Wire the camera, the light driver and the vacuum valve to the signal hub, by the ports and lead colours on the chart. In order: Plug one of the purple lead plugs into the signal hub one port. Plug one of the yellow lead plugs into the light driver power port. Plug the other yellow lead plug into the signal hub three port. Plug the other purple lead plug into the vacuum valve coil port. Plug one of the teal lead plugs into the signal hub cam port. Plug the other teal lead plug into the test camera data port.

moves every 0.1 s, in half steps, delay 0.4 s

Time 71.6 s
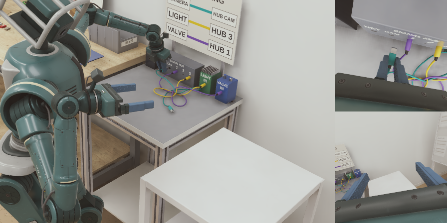C531 R493670546589507545545492411110e441739502 L508765769523594524572500431014e423694752

hold
L498502506
L498502512
L497504514
L500502511
L505502510
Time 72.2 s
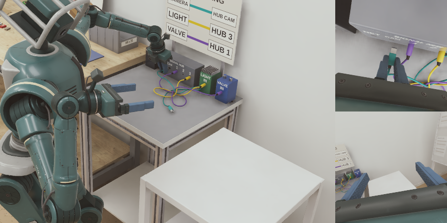C531 R493670546589507545545492411110e441739502 L509766770523594524572500431014e424694752

L509500510
L510500512
L512500513501500498500
L512500513
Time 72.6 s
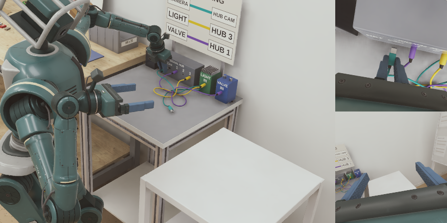C531 R493670546589507545545492411110e441739502 L508767773523594524572500431014e424695752

L514500514503500497500
L515500516
L515500516503500497500
hold
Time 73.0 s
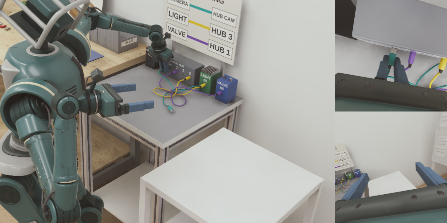C531 R493670546589507545545492411110e441739502 L510767775523594524572500431014e426698751

L512500513
hold
hold
L504500506
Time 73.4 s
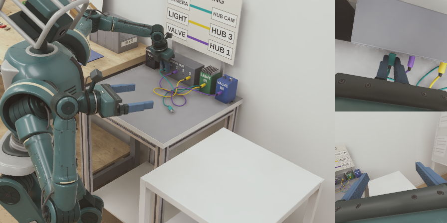C531 R493670546589507545545492411110e441739502 L512767776523594525572501431014e427700751

L502498501501500498500
L498498499
L497498497500500500500
hold
hold
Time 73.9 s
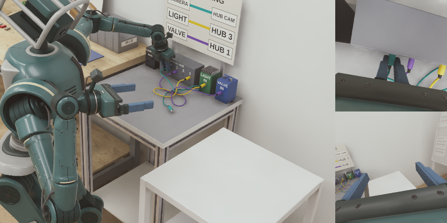C531 R493670546589507545545492411110e441739502 L512767777523594525572500431014e427700751

L500498500
L503498503497500501510
hold
L502498501500500500500
hold
